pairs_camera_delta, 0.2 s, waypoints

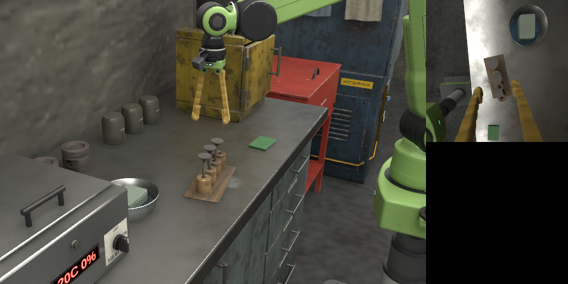R -6 -68 1226, -3 92 40, -96 -13 24, 68. Camera 641, 3 -92 -40

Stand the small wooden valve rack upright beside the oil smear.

done
